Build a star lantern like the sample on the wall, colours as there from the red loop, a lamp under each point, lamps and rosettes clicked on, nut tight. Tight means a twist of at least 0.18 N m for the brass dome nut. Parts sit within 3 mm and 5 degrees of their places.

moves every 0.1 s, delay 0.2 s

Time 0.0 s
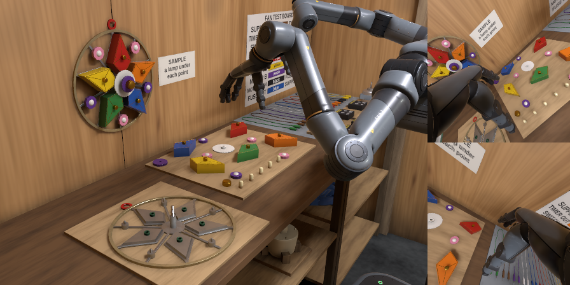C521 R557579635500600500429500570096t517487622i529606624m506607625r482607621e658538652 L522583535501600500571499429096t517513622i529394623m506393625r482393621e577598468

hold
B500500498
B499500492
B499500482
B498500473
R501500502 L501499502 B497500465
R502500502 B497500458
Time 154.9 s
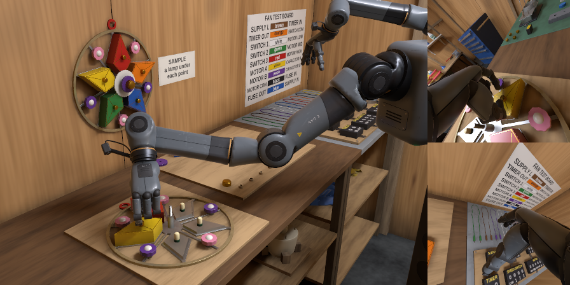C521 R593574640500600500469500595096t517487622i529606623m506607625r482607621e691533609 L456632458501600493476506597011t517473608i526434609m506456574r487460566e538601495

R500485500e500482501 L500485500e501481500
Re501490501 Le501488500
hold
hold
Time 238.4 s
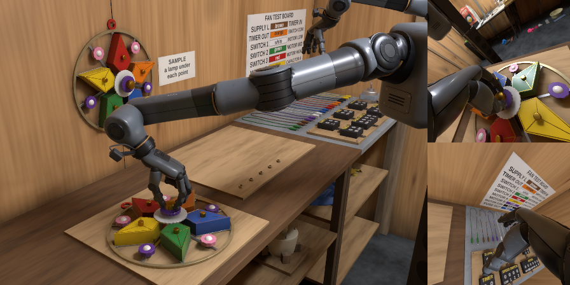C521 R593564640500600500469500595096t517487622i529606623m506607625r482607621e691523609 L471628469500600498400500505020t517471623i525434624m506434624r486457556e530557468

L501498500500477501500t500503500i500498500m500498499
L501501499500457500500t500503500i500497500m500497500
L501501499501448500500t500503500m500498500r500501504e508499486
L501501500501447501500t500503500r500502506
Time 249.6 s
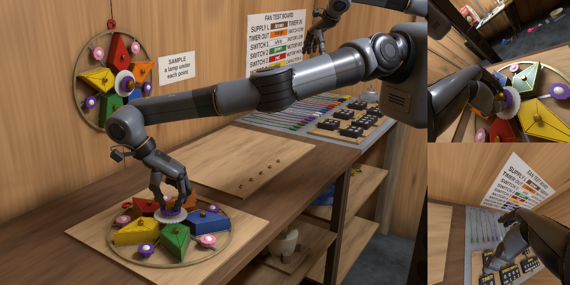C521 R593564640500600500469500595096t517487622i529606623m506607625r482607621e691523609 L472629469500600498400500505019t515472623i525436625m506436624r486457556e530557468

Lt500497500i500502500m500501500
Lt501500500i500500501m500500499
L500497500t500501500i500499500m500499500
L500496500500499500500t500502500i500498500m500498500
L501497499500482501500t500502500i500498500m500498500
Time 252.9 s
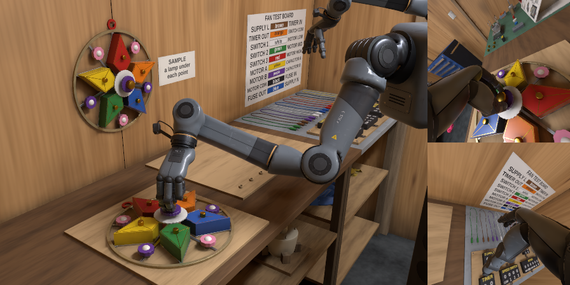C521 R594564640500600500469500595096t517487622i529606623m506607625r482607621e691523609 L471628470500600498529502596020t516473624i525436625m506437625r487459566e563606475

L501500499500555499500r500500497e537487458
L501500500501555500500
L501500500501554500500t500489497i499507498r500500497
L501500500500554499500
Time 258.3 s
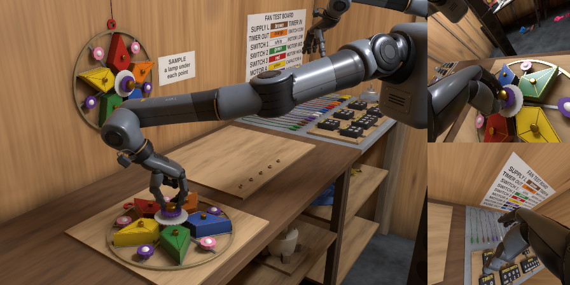C521 R594564640500600500469500595096t517487622i529606623m506607625r482607621e691523609 L471628469500600499403500477015t516470623i525433625m506444622r486458556e531560468

L501500499500470501500t500505500i500496500m500493501r500500501
L501499499500471500500t501507501m500490502r500501505
L500499499501482500500i500499499m500491502r500502507
L500499500501494500500t501502500m500493501r500502507
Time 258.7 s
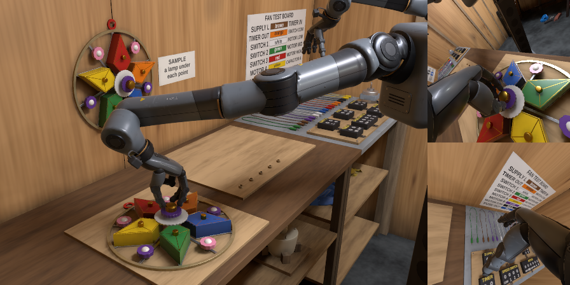C521 R594564640500600500469500595096t517487622i529606623m506607625r482607621e691523609 L472628469500600498414499449021t515473623i526430625m506440622r486458556e533558464

Li500501500m500496501r500501505
Lr500500503
Lr500500502
hold
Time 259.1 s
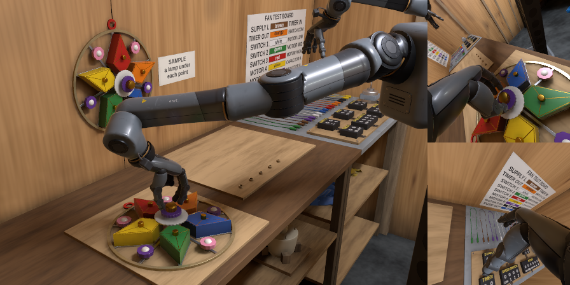C521 R594564640500600500469500595096t517487622i529606623m506607625r482607621e691523609 L472627469500600499424500435031t516477623i526429624m506431624r487460564e534558461

hold
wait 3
L500501500
L500501501
hold
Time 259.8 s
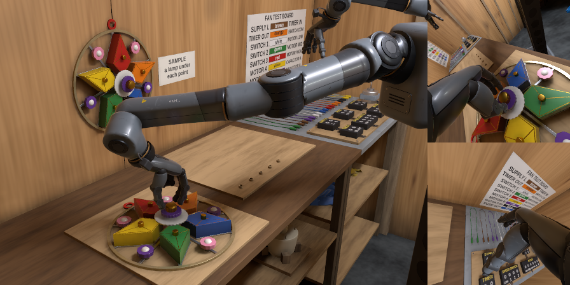C521 R594564640500600500469500595096t517487622i529606623m506607625r482607621e691523609 L472627469500600499424500435031t516477623i526429625m506430624r487460566e534558461

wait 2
Lt500502500i500498499m500498500
L501499500i500498499
Li500498500m500498500
L500499500
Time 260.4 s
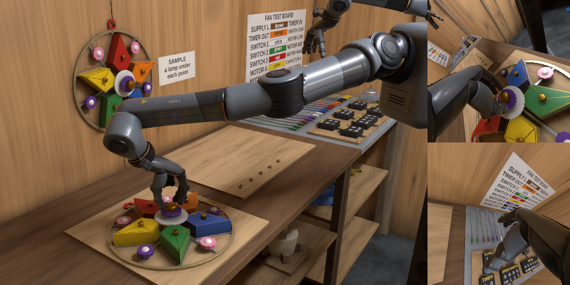C521 R594564640500600500469500595096t517487622i529606623m506607625r482607621e691523609 L472628469500600499424500435032t516477623i526429625m506429624r487460566e534558461

hold
L500498500
L500488500
L500479499
L501484498
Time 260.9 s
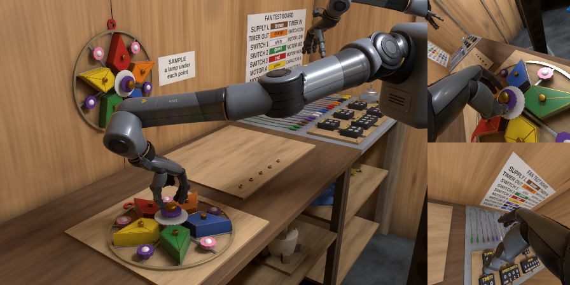C521 R594564640500600500469500595096t517487622i529606623m506607625r482607621e691523609 L472627469500600499424500435035t516479623i526427625m506428624r487460566e534557461

L502495497e502493497
L502501496
L501501496
L501501497
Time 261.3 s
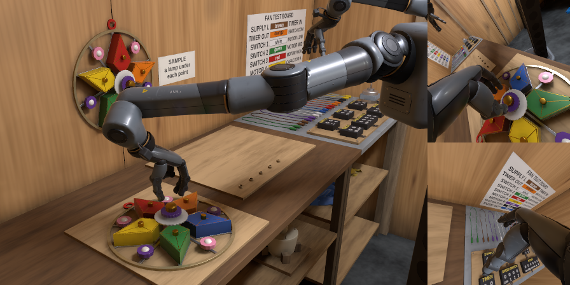C521 R594564640500600500469500595096t517487622i529606623m506607625r482607621e691524609 L472621469500600499424499435035t516479623i526427625m506427624r487460566e535554458

hold
hold
L500500500
L500503500
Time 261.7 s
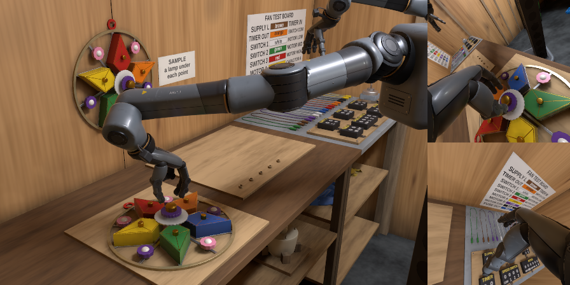C521 R593564640500600500469500595096t517487622i529606623m506607625r482607621e691524609 L472622467500600499424500435035t516479623i526427625m506427624r487460566e535554458

L500507500
L500509500
L500508501
L500508500
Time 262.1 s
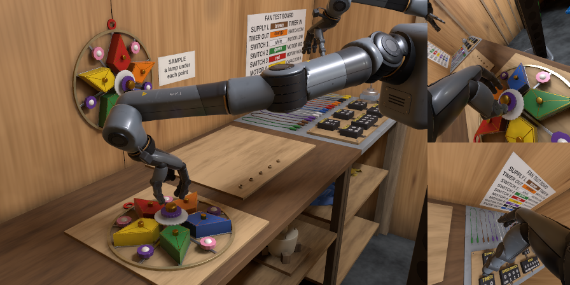C521 R594564640500600500469500595096t517487622i529606623m506607625r482607621e691524609 L472623467501600499424500435035t516479623i526427625m506427624r487460566e535555459

L500507500
L500504500
hold
hold
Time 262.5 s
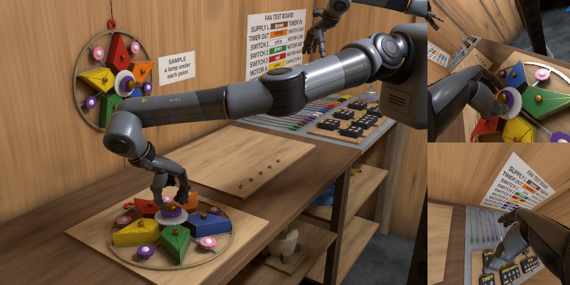C521 R594564640500600500469500595096t517487622i529606623m506607625r482607621e691524609 L472627467501600499424500435035t516479623i526427625m506427624r487460566e534557460

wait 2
L500501500t500496500i500505500m500505500
L500502499
L500502499i500505500m500505500
L501502500t500497500i500505500m500505500
L501501500t500497500i500505500m500505500
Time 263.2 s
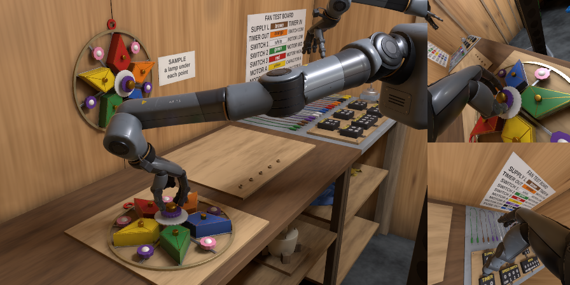C521 R594564640500600500469500595096t517487622i529606623m506607625r482607621e691524609 L472628467500600499424500435029t516476623i526431625m506431624r487460566e534557460

Li500505500m500505500
L500502499t500501500i500501500m500501500
L500504499500501500500t501488497i500506498m500506497r500500499
L499503499500506500500t503475492i499512496m500512495r500500497
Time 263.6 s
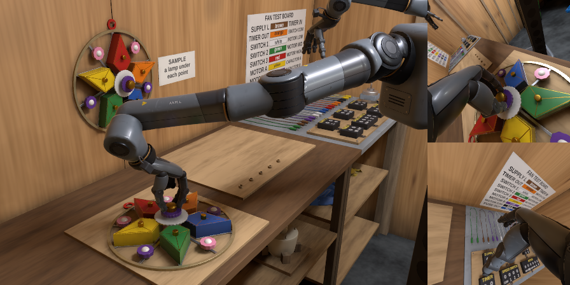C521 R594564640500600500469500595096t517487622i529606623m506607625r482607621e691524609 L472628467500600499424500435022t516474623i525435625m506435625r487460566e534558460

L499502499500511500500t504466486i499517493m500516492
L499502500500513500500t504468487m500516492r500500497
L500501500499514500500t503468487i499518494m500517492r500500497
L500501500499514500500r500500497
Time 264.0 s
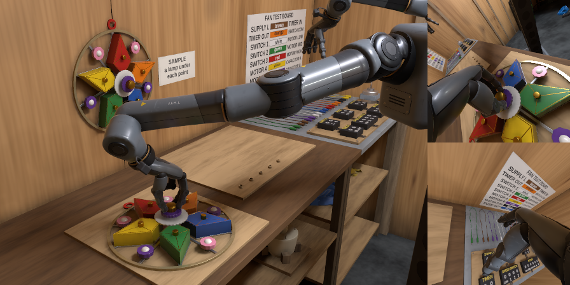C521 R594564640500600500469500595096t517487622i529606623m506607625r482607621e691524609 L472629467500600499418500442018t518471623i525437624m506436624r487460564e533559463

L499501500500514500500r500500497
L499502500500514500500
L500502500500512500500t499468486m500515493r500499497
L500502499500509500500
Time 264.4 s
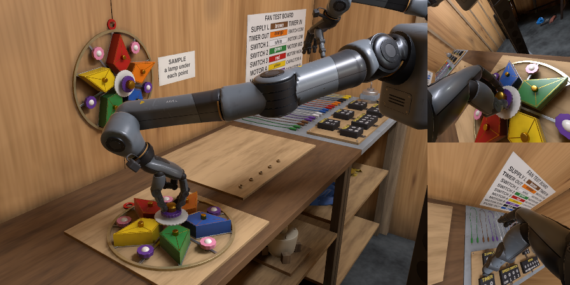C521 R594564640500600500469500595096t517487622i529606623m506607625r482607621e691524609 L472629467500600498410500457017t520471623i525436624m506438624r487460561e531559466

L499502499500507500500
L500502499500505501500t496468486r500499499
L500502499500505501500
L499502499500505500500
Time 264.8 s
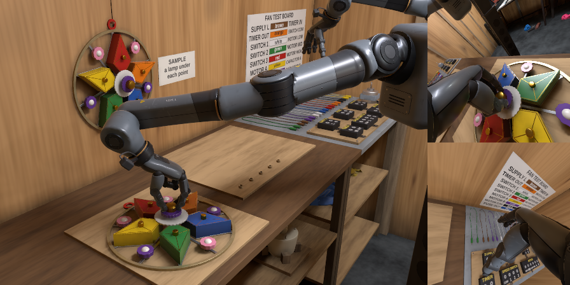C521 R594564640500600500469500595096t517487622i529606623m506607625r482607621e691524609 L472629467501600498404500472017t522470623i525436625m506438624r487459558e531559468

L499502499500505500500
L499502500500505501500t495469486r500499499
L499502500500505501500
L499502499500505500500
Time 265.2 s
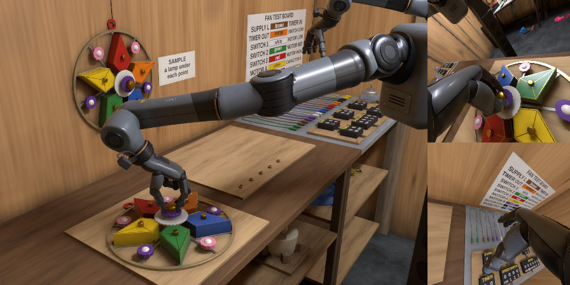C521 R594564640500600500469500595096t517487622i529606623m506607625r482607621e691524609 L472629467501600499403500477017t521470623i525436625m506438624r487458557e531559468

L500501500500499500500
Lt494469486m500515493
hold
hold
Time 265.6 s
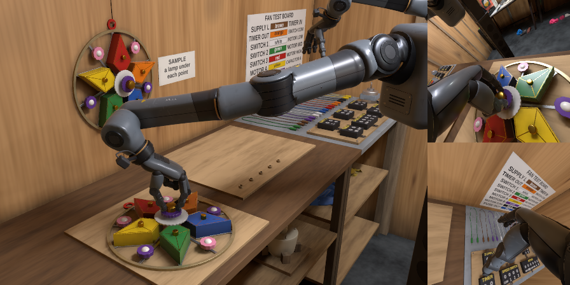C521 R594564640500600500469500595096t517487622i529606623m506607625r482607621e691524609 L472629467501600498402500479017t520470623i525436625m506438624r486457556e531559468

L499500500
Lt496482494i499510497m500509497
Lt500498500i500501500m500501500
Lt500501500i500499500m500499500
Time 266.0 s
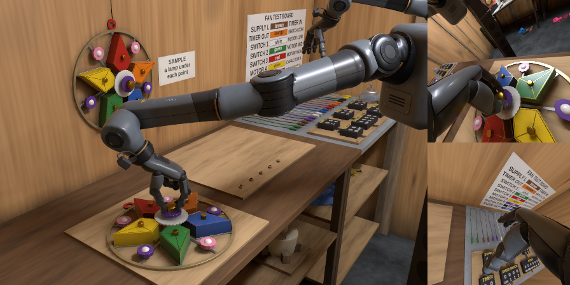C521 R594564640500600500469500595096t517487622i529606623m506607625r482607621e691524609 L472629467501600498402500478017t519471623i525437625m506437624r486457556e531559468

Lt500501500i500499500
L500496500t499502499i500498499m500499499
L500487500t499502500i500498500m500498500
L500476500t499505500i500495500m500494500r500501503e502480492
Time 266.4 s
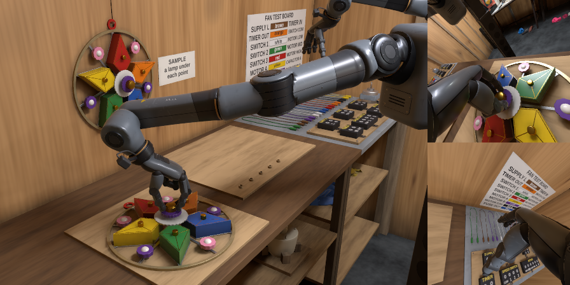C521 R594564640500600500469500595096t517487622i529606623m506607625r482607621e691524609 L472629467501600498402500479022t520473623i525434625m506435625r486457556e531559468

L501467501t498504501r500501505e501471492
L503461504t498502501i500497500m500497500r500501505
L504458510r500501505
L506459518r500501505
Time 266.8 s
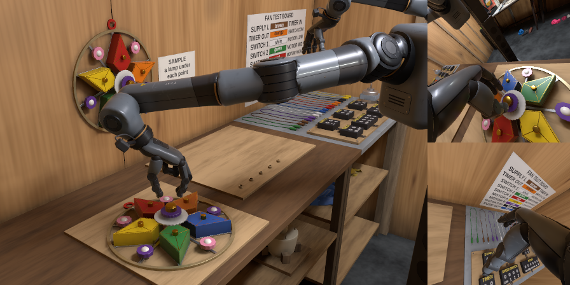C521 R594564640500600500469500595096t517487622i529606623m506607625r482607621e691524609 L472617468500600498402500479031t518477623i526429625m506430625r487458560e531551464

L510464526r500501505
L512472531
L511481531
L509488528
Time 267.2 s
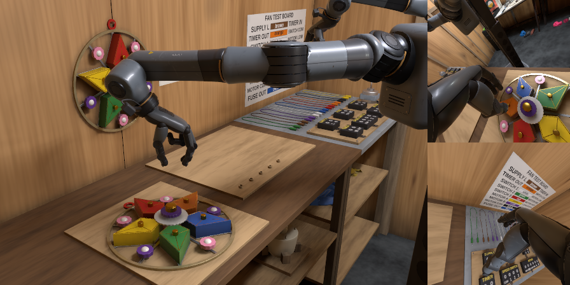C521 R594564640500600500469500595096t517487622i529606623m506607625r482607621e691524609 L476601477500600498402500480031t517477624i526429625m506430625r487460566e534541459

L507494521
L505497513
hold
hold
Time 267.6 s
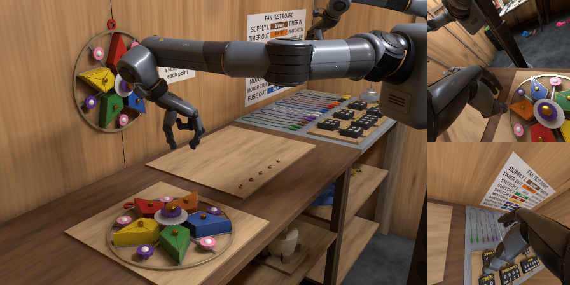C521 R594564640500600500469500595096t517487622i529606623m506607625r482607621e691524609 L480596488500600498402500479031t517477624i526429625m506430625r487460567e535540457

hold
hold
hold
hold
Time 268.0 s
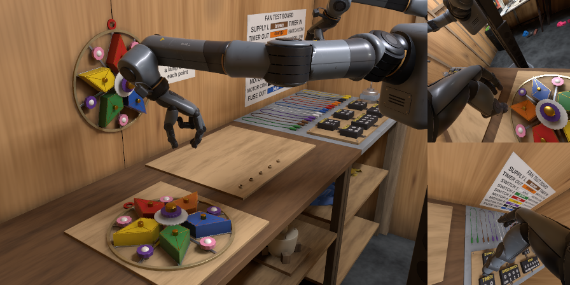C521 R594564640500600500469500595096t517487622i529606623m506607625r482607621e691524609 L480596488501600498402500479031t517477624i526429625m506430625r487460567e536540457

hold
hold
hold
hold
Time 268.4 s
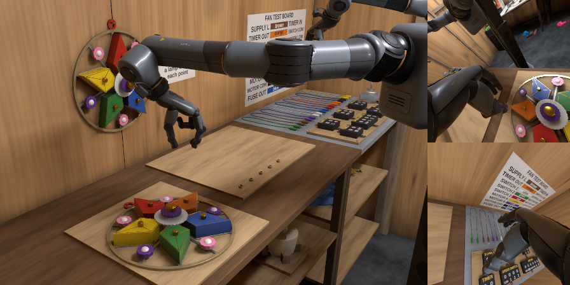C521 R594564640500600500469500595096t517487622i529606623m506607625r482607621e691524609 L480596488501600499402501479031t517477624i526429625m506430625r487460567e535540457

hold
hold
hold
hold
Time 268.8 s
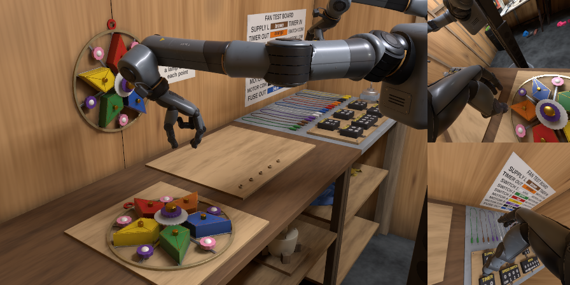C521 R594564640500600500469500595096t517487622i529606623m506607625r482607621e691524609 L480596488501600499402501479031t517477624i526429625m506430625r487460567e535540457

done
